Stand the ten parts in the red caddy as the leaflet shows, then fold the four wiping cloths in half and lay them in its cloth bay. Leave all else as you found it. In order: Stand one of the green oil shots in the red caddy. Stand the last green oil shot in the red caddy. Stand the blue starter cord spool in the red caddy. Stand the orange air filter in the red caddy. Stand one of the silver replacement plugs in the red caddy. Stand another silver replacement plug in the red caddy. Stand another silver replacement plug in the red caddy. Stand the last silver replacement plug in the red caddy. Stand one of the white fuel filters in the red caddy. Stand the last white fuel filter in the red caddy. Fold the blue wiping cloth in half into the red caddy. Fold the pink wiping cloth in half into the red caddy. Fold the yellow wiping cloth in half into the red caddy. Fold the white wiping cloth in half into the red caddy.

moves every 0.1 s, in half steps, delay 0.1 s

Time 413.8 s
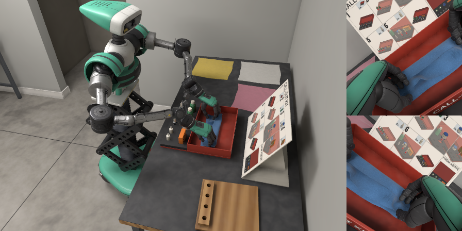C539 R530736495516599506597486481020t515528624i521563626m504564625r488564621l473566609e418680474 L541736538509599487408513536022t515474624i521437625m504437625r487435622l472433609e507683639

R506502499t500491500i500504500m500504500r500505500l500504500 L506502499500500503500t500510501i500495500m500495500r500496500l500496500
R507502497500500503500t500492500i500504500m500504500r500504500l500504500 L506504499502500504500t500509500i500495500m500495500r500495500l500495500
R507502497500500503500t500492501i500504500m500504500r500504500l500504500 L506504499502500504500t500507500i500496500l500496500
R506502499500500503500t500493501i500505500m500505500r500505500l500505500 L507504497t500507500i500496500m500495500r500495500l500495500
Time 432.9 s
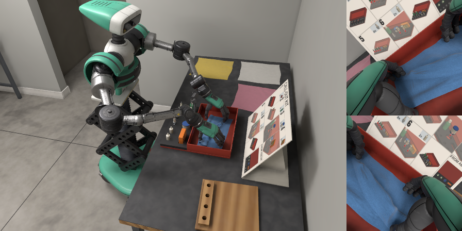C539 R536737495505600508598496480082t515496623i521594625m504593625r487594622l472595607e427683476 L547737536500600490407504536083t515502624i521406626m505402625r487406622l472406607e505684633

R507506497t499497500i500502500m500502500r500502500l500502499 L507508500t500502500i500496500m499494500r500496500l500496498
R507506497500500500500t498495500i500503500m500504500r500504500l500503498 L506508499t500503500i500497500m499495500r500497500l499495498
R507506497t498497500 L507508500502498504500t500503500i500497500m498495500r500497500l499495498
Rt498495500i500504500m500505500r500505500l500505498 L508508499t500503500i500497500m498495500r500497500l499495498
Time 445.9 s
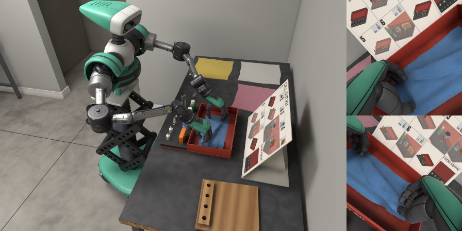C539 R525729494504600508599497486005t515537624i521557625m504557625r488557622l473559609e416679473 L548736536501600491407504536051t515488624i521422625m504423625r487422622l472419609e505686633

Lt499503500
Lm500498501
Lt500494500i500503500m500501500r500506500l500505500
Lt500493500
L503504500499500502500t500495500i500501500m500499500r500502500l500502500
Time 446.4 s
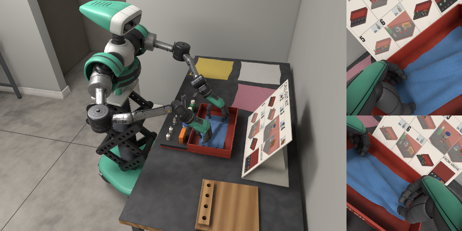C539 R525729494504600508599497486005t515537624i521557625m504557625r488557622l473559609e416679473 L548736536501600491407504536051t515488624i521422625m504421625r487423622l472421609e505686633

L506504499t500501500i500496500m500496500r500494500l500495500
L507506497t500505501i500493500m500495501r500491500l501494500
L507506497m500495501l501495500
Lt500505501r500496500l500495500
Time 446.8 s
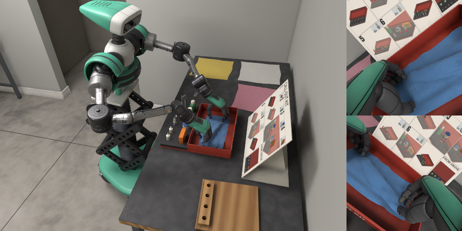C539 R525729494504600508599497486005t515537624i521557625m504557625r488557622l473559609e416679473 L549736536500600490407503536054t515487624i521418626m504419625r487418622l473418609e505686633

Lt500504500m500497500
Lm500497500
hold
L500506500t500506500i500497500m500495500r500497500l500498500
L503506500t500507500
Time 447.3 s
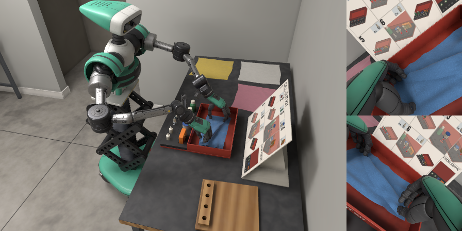C539 R525729494504600508599497486005t515537624i521557625m504557625r488557622l473559609e416679473 L549736536500600490407503536058t515489624i521417625m504416625r487416622l473413609e505686632

L506506499502500501500t500509500i500497500m500494500r500497500l500497500
L506506499t500509499i500497500m500495500r500497500l500498499
L504506498t500508499m500495500
L503506500t500507499
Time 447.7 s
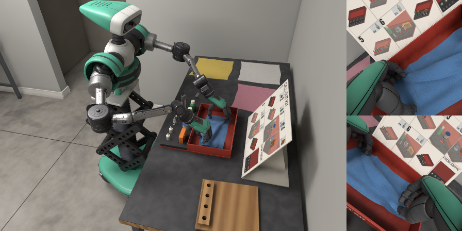C539 R525729494504600508599497486005t515537624i521557625m504557625r488557622l473559609e416679473 L550736535499600491407502536067t515495624i521413626m504412625r487412622l473412609e504686631

hold
hold
Lt500504500i500498500m499493501r500498500l499494498
hold
L504506501i500498500m499493501
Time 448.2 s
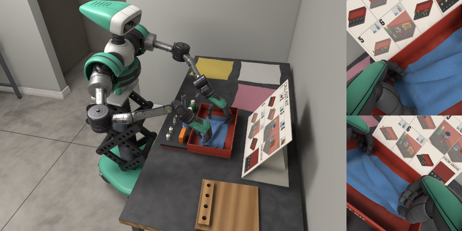C539 R525729494504600508599497486005t515537624i521557625m504557625r488557622l473559609e416679473 L550737535500600491407503536073t515499624i521411626m504410625r487410622l473411609e504686631

L507506500t500505500i500497500m500491500r500496500l499495498
L508506499i500497500
Lm500492500
Lt500503500l500497499
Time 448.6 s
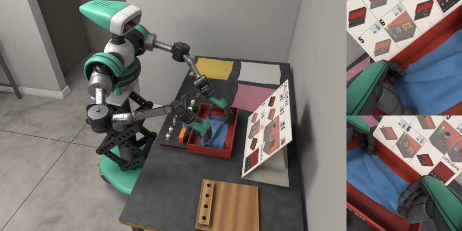C539 R525729494504600508599497486005t515537624i521557625m504557625r488557622l473559609e416679473 L551737535500600491407503536079t515501624i521408626m504407625r487407622l473408608e504686631

Lt500502500
Lt500503500
Lt500498500i500501500m500498501r501504500l500503501
L503506500m500499500r501503500l500502501
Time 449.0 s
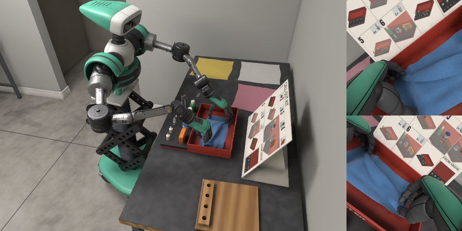C539 R525729494504600508599497486005t515537624i521557625m504557625r488557622l473559609e416679473 L551736535499600491407503536079t515501625i521407626m504406625r487407622l473407608e504686630

L506506499t501500500i500499500m500498500r500499500l500499500
L507506497t500504500i500495500m500496500r500494500l500494498
L507506497r500493500l500494497
L506506499t500504500i500496500m500494501
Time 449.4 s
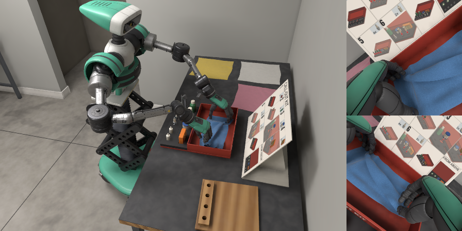C539 R525729494504600508599497486005t515537624i521557625m504557625r488557622l473559609e416679473 L552737534499600491407503536082t515502625i521403626m504407625r488404622l473404606e504685630

Lm500493501
Lt500504499m500492500l500500501
Lm500492500
Lt501504499i500501500m500492500l500500501
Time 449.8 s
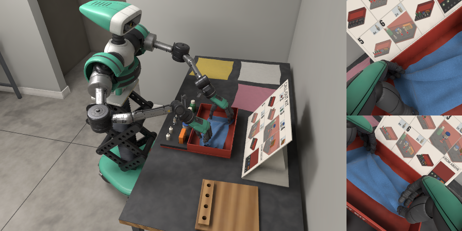C539 R525729494504600508599497486005t515537624i521557625m504557625r488557622l473559609e416679473 L552737534500600491407503536085t515503625i521402626m504404625r488402622l472402606e504685629

Lm499493500
Lt501504499i499500500m499493500
Li500499500l500499500
L502506501500500500500l500499500
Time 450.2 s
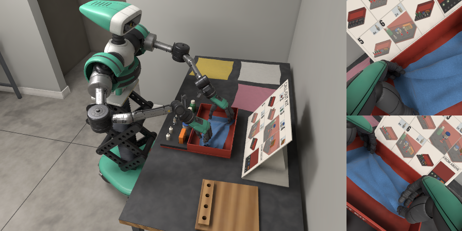C539 R525729494504600508599497486005t515537624i521557625m504557625r488557622l473559609e416679473 L552737534500600491407503536091t515506624i521402626m504399625r488402622l472402605e504686630

hold
L502506501m500499500
Lt500499500m499500500
hold
Lt499498501m500501501
Lm500502501
hold
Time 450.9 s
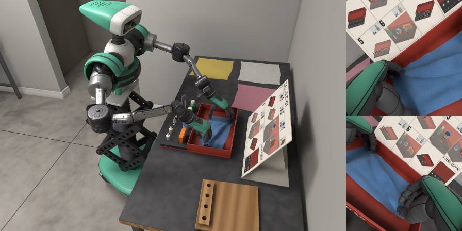C539 R525729494504600508599497486005t515537624i521557625m504557625r488557622l473559609e416679473 L553737534500600490407504536092t515507624i521401626m504399625r488402622l472401605e504686630

R502500501500504497500 L502504501t499497501m500500501l500501500
R503500500500508497500 L502498501t500492501i500503500m500502500r500503499l500503502
R504500501501508496500 L500490503t500485502i499506501m500504500
R506498502499508494500 L502480501t501479501i499510501m500506500
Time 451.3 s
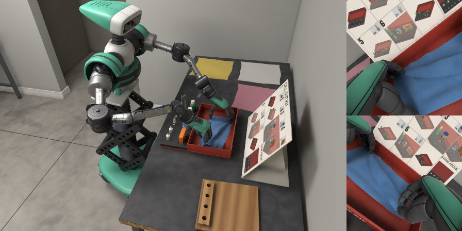C539 R525729494506600508598496482005t515537624i521557625m504557625r488557622l473559609e416679473 L553736534500600491407503536085t515502625i521403626m504400626r488404622l472403606e504685630

R505498503499510494500 L500472500t500486500r500502500l500502501
R504498505499510494500 L500468500t500496499i500503500r500503500l500502501
R505500506499510494500 L500468500t499518499i501491499m500498500r500496500l500497499
R505500506498508496500 L500470500t499508499i501496499m500502500r500503500l500499500
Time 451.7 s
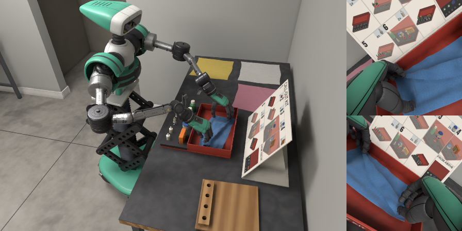C539 R527728494511599507597491476005t515537624i521557625m504557625r488557622l473559609e416680474 L553731534500600491407503536064t515487626i520411626m504405626r488407621l472405607e505683630

R504500508498506496500 L499474504500502500500t500497499i500504499m500507500r500508500l500505502
R502500511 L499474512500504500500t500495499i500510500m500511500r500513500l500511503
R504502515500500497500 L499474519500504500500t500494499i500511500m500512500r500513500
R505502518500500497500 L500472527500504500500t500491500i500511500m500512500r500512500l500511501
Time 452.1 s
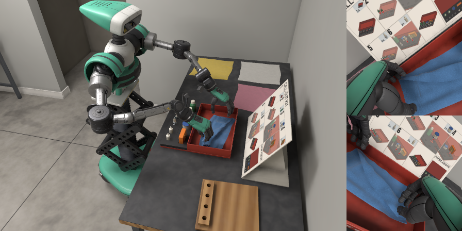C539 R528729496513599505595489472005t515537624i521557625m504557625r488557622l473559609e417681474 L553725536500600491407503537063t515491625i521413626m504412626r488415621l472412609e506681633

R505504521498500496500 L499474533502504501500t500491500i500510500m500512500r500512500l500511500
R507506522 L499474536502504501500t500490500i500512500m500513500r500505500l500511500e511486537
R505506521500500497500 L499476533500506500500t500492500i500506500m500506500r500505500l500504500e509486536
R505506518500500497500 L498480530t500497500i500505500m500505500r500503500l500504500
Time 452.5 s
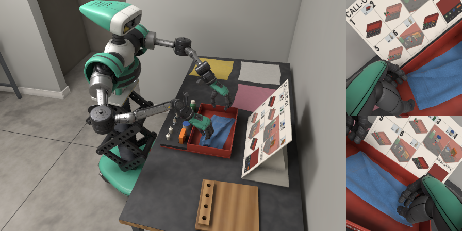C539 R529730501515599504595486473005t515537624i521557625m504557625r488557622l473559609e419682474 L553719543499600491408503540038t515481625i521427626m504428626r488427621l472425610e508679641

R502506514500500497500 L498484523500504503500t500497500
R501508508498500496500 L499490516500504503500t500496499i500504499m500503499
R502510504 Lt500498500i500501500m500501500
R500512503 L499498502500502500500t500499500
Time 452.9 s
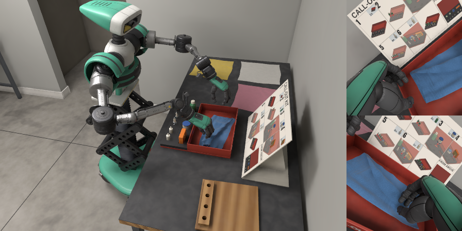C539 R530731503518598503595484473005t515537624i521557625m504557625r488557622l473559609e419683475 L552717547498600491410502543030t515476624i521431625m504431625r488430621l472428610e508678645

R500516500 L500500500i500499500m500499500
R498516499
R500514500
R500510500
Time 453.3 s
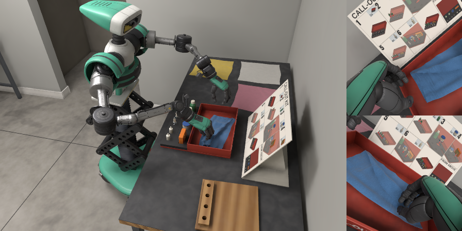C539 R530735503518598504595484473005t515537624i521557625m504557625r488557622l473559609e419684475 L553717547498600491410502543030t515476625i521431625m504430625r488430621l472428610e508678645

hold
hold
hold
R500502500
R500504500
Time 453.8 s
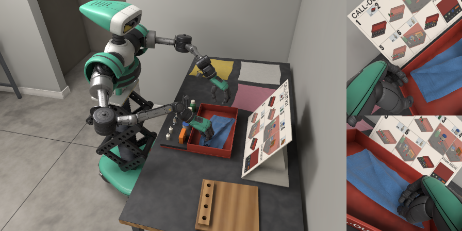C539 R530736503518598503595483473005t515537624i521557625m504557625r488557622l473559609e419685475 L552717547498600491410502543030t515476625i521431625m504430625r488430621l472428610e508678645

R500506500
R500506500
R500506500
R502508501
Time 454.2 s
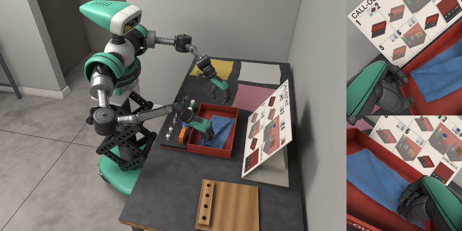C539 R530736503518598503595483473004t515537624i521557625m504557625r488557622l473559609e420685475 L552717547498600491410502543030t515476625i521431625m504430625r488430621l472428610e508678645

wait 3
Rt499498501
hold
Rt499497501
hold
R500508500500500503500
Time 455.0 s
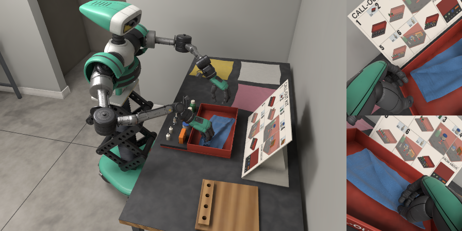C539 R531736503518598503595483473004t515538624i521557625m504557625r488557622l473559609e420685475 L552717547498600491410502543030t515476625i521431625m504430625r488430621l472428610e508678645

R500508500503500507500
R500506500503500507500t499496500
hold
R500506500t500495501
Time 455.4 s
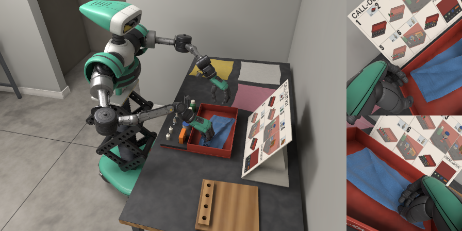C539 R531737503515599505595487473004t515538624i521557625m504557625r488557622l473559609e421685475 L552717547498600491410502543030t515476625i521431625m504430625r488430621l472428610e508678645

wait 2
R500506500500500503500
R500508500503500507500m500500501
R500508500501500508500
R500508500501500506500
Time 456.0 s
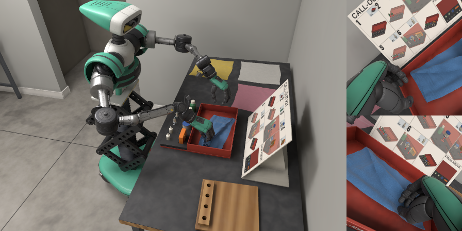C539 R531736503513599506596489472004t515537624i521557625m504557625r488557622l473559609e422685476 L552717547498600491410502543030t515476625i521431625m504430625r488430621l472428610e508678645

hold
R497508500
hold
R500508500t499494502i500503501m500504501r500502500l500503500
R503508500500500503500t499493501
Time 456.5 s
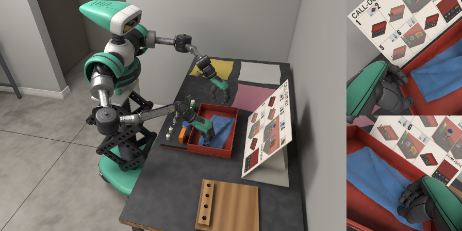C539 R531736503512599506596490472005t515536624i521557625m504556625r488557622l473559609e422685476 L552717547498600491410502543030t515476625i521431625m504430625r488430621l472428610e508678645

R503508500502500504500t499490501i500504500m500507501r500505500l500504500
R504508498i500503500m500507501l500503500
R504508498500500503500t500491501m500507501
hold
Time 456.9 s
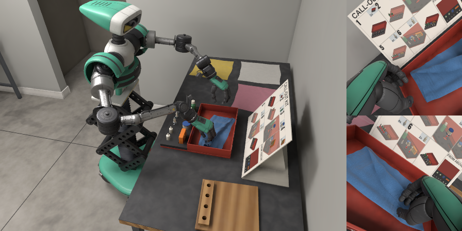C539 R532736503510599507596492472014t515532625i521561625m504561625r488562622l473564609e424685476 L552717547498600491410502543030t515476625i521431625m504430625r488430621l472428610e508678645

R500508500
hold
hold
R500508500500498503500t500493500i500502500m500504500r500502500l500502500
R503508500
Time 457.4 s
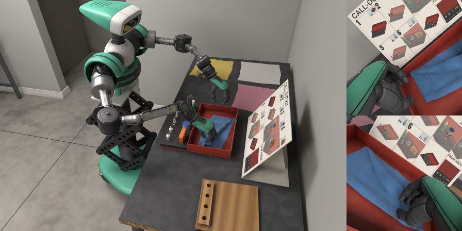C539 R532736503509599506596493472017t515530624i521561626m504564625r488563622l473564609e424685476 L552717547498600491410502543030t515476625i521431625m504430625r488430621l472428610e508678645

R503506500502500504500t500490500i500505500m499507500r500504500l500504500
R503506500i500504500
R504506498t500492501
R503506500499500502500t500495501i499500500m500504501r499500500
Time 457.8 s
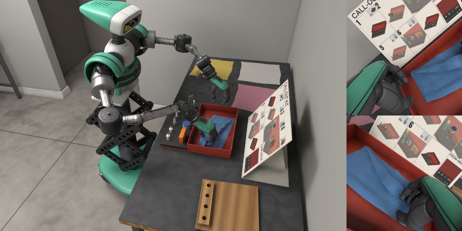C539 R533737502507599507596495472027t515525624i521566625m503568624r488566621l473568609e425685476 L552717547498600491410502543030t515476625i521431625m504430625r488430621l472428610e508678645

Rt500505499i500496499m501500500r500495500l500495500
Rt501512498i500493499m501497500
Rt501516497i500492498m500496500
Rm500497500
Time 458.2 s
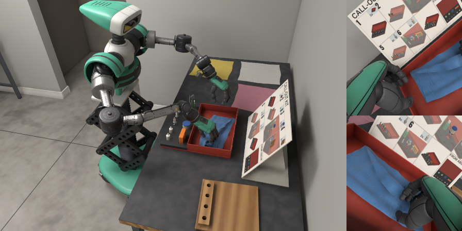C539 R533737502507600507596495472018t516531623i521561625m504567624r488562622l472564609e426686477 L552717547498600491410502543030t515476625i521431625m504430625r488430621l472428610e508678645

Rt500506499m500498500r500499500l500499500
R500504500t500499500i500501500r499500500l500501500
R503504500t499494502i500504501m500500501r500503500l500503500
R506504499t499485503i500512502m500506502r500510500l500509500
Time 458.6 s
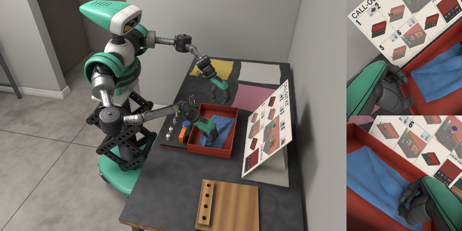C539 R533737502507600507596495472008t516538622i521558623m504565624r487561621l472564609e426686477 L552717547498600491410502543030t515476625i521431625m504430625r488430621l472428610e508678645

R506504499t499485503i500512502r500511500l500509500
Rt500487501i500511501m500508501r500510500
Rt500489501i500507500m500507501r500504500
Rt500490501i500502500m500506501r500501500l500501500
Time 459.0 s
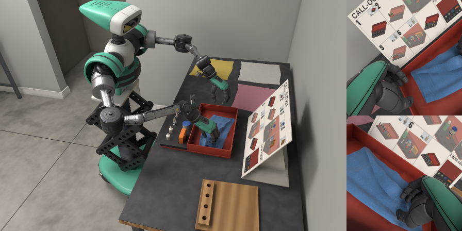C539 R534737502507600507596495472028t515527624i521571625m504569624r488572621l472573609e427686477 L552717547498600491410502543030t515476625i521431625m504430625r488430621l472428610e508678645

Rt500491501i500499500m500505502r500499500
Rt500492501
Rt500492501m499503501
Rt500491501i500502500m499506501r500502500l500503500
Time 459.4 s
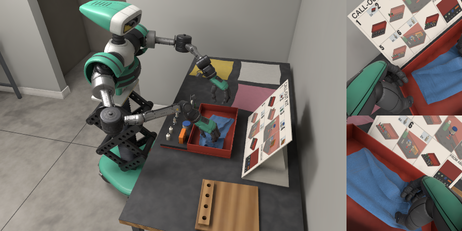C539 R534737502507600507596495472034t515522624i521571625m504572625r488572621l472573609e427686477 L552717547498600491410502543030t515476625i521431625m504430625r488430621l472428610e508678645

R500506500t500491500
R503506500500500503500t500491500m500506501
R506508499t500490500i500503500m500507501r500503500l500503500
R506506499t500491500
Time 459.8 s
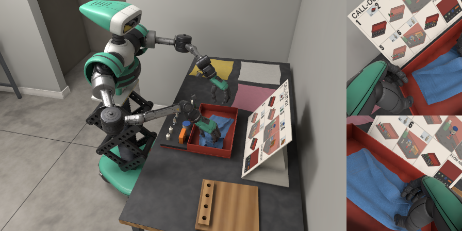C539 R535737502506600507596496472043t515516624i521574625m504575625r488575621l472577609e428686477 L552717547498600491410502543030t515476625i521431625m504430625r488430621l472428610e508678645

R503506500m500508501
Rt500494501
Rt500501500i500499500m500501500r500497500l500497500
Rt500509500i500496500m500497500r500494500l500494500
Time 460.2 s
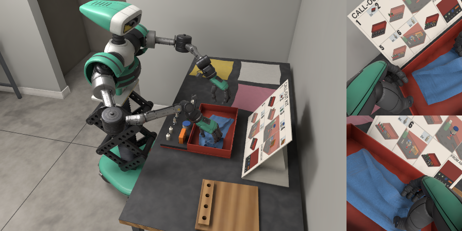C539 R535737502506600507596496472049t515513624i521575625m504580626r488576621l472578609e428686477 L552717547498600491410502543030t515476625i521431625m504430625r488430621l472428610e508678645

Rt501516498i500493499m500493499
Rt501516498i500493499m500494499
hold
R501504498502500501500t500501500i500501500m501500500r500502500l500502500
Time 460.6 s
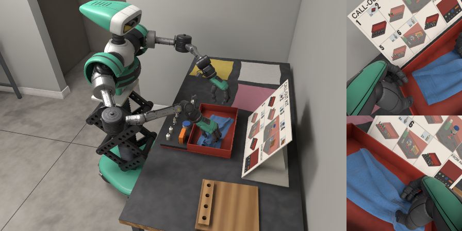C539 R535737502506600507596496472026t516529622i521568624m504573624r488571621l472572609e428686477 L552717547498600491410502543030t515476625i521431625m504430625r488430621l472428610e508678645

R504504498500500503500t499492502i500506501m500502501r500504500l500504500
R506504499500500503500t499484502i500512501m500507501r500510500l500509500
R506504499t499484501m500508501l500509500
Rt499485501m500508501
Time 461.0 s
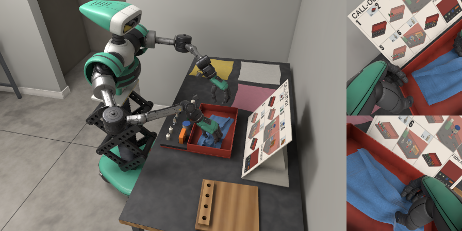C539 R536737502505600508596498472044t516519624i521578625m504578625r488579621l472581610e429686478 L552717547498600491410502543030t515476625i521431625m504430625r488430621l472428610e508678645

Rt499489500
Rt499492500m500504501
hold
Rt499496500
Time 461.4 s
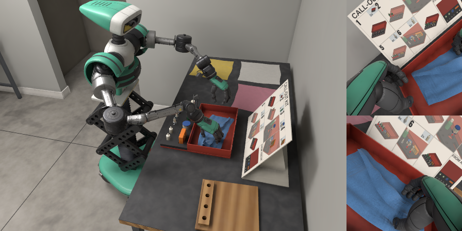C539 R536737502505600508596498472055t515510624i521580625m504580625r488581621l472583610e429686478 L552717547498600491410502543030t515476625i521431625m504430625r488430621l472428610e508678645

hold
Rt500498500
R500500500t500506500i500497500m499500500r500494500l500494500
Rt501511500i500495500m500498500
R500498500t501514499i500494499m500497499l500495500
R500492500t500509499m500496499r500496500l500496500
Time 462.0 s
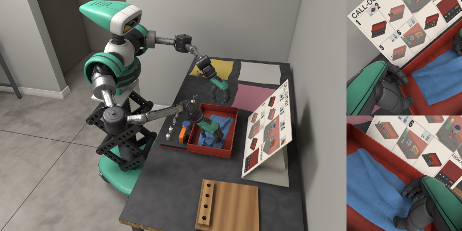C539 R536737501504600508596498472040t516521624i521574625m504578625r488575621l472577610e429686478 L553717547498600491410502543030t515476625i521431625m504430625r488430621l472428610e509678645

R500482500t500504500i500497500m500496500r500495500l500495500
R500472500t499495501i500503501m500500501r500499500l500499500
R497468498t500500501i500498501m500498501r500498500l500498500
R493470493500498500500t500503500i500493500m500493500r500496500l500495500
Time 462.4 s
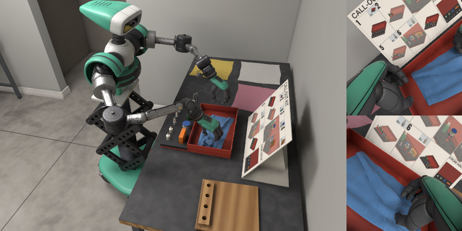C539 R536732501504600508596498472041t515520624i521575626m504576625r488572621l472574610e429685477 L553717547498600491410502543030t515476625i521431625m504430625r488430621l472428610e508678645

R488474486501494498500t500505500i500494500m500488500l500495500
R482480480500492497500t500505500i500494500m500495500r500496500l501495500
R479488478500492497500t500504500i500496500m500495500r500496500l501497500
R478492475500492497500t500504500i500496500
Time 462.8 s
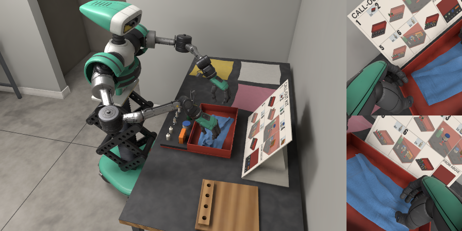C539 R533728498506600508597496477026t515526624i521566626m504567625r488567621l473568610e424683476 L552717547498600491410502543030t515476625i521431625m504430625r488430621l472428610e508678645

R478492475500490497500t500501500i500498500m500499500
R478492475500490497500t500505499i500496499m500499500
R482492477500492497500t500502500i500499500
R485494480500494497500t500504499i500498499
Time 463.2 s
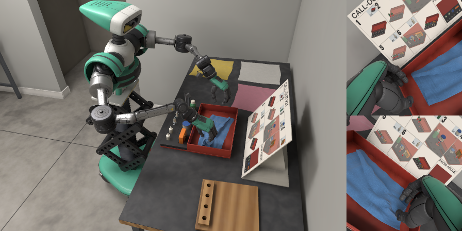C539 R529726492507599508598494483019t515530624i521563625m504565625r488565621l473567610e418680474 L552717547498600491410502543030t515476625i521431625m504430625r488430621l472428610e508678645

R489496485t500499500i500502500
R491498491500496500500
R493498495
R497498498
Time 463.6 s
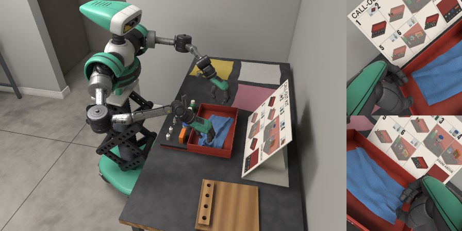C539 R527726490508599507599493486020t515529624i521564625m504565625r488565621l473567610e415680473 L553717547498600491410502543030t515476625i521431625m504430625r488430621l472428610e508678645

hold
hold
R500500503501500498500t500502500i500497500m500496500r500497500l500495500 L498502499t500495500i500503500m500504500r500503500l500504500
R499500504t500503500i500496500m500495500r500496500l500494500 L498504496500500497500t500490500i500509500m500510500r500509500l500510500
R497502508500498497500m500495500r500496500l500494500 L497508490498500496500t500488500i500512500m500512500r500511500l500512500
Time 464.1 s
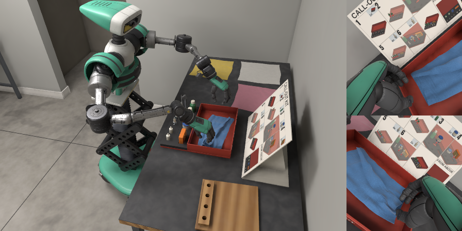C539 R527725490508599508599493486016t515531624i521562625m504562625r488562621l473563610e415680473 L552717547499600491410503543023t515472625i521434625m504434625r488433621l472432610e508678644

R498502510501498496500t500503500i500496500m500495500r500496500l500496500 L495512487496500495500t500497499i500501500m500501500r500506500l501506500
R497504515500498493500t500503500i500496500r500496500 L493516483495500494500t501490497i500505499m500502499r500505500l501504500
R497506518501498491500 L492520480496500492500t500499500i500502500m500501500
R497508522501498491500t499503500 L492522477494500491500t501493498i500506499m500505499
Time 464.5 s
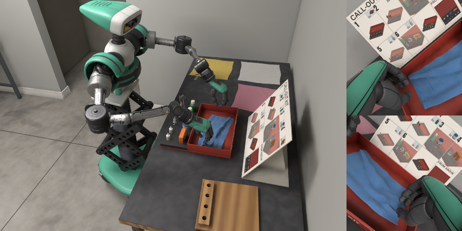C539 R526726493513599508599488488008t516534624i521558625m504557625r488558621l473559610e413680473 L551721543503599488410508543007t516462623i521441625m504440625r488441622l473440610e508681643

R497508525501498491500t499499500i500501500 L492522477494502491500t501488496i500508498m500505499
R497508525501498488500t500503499i500498499m500499499 L492524477493502493500t500501501i500501500m500502500
R497510525501498488500t500501500i500499500m500501500 L492524477493500493500t500501501i499500500
R497516518500498493500t500502500m500499500 L493524478492500490500t500501501i500501500
